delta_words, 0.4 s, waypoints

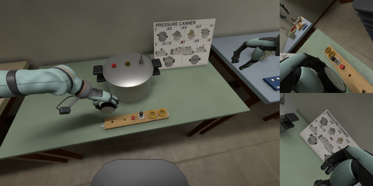R 359 265 317, 0 100 1, -18 -1 98, 23, tips 12 22 105, 18 57 105, 3 57 105. L -140 420 223, -1 100 0, -98 -1 -18, 54, tips 13 -7 104, 19 -74 106, 3 -73 105. Base. Head 0 45. Camera 576, 0 82 57, 100 0 0

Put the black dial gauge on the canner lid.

R right 0 open 1t500500500i500500500m500500500 L right 27 up 74 away 81 tipaway 0 close 15t501483498i499511500m500506500 B500500500
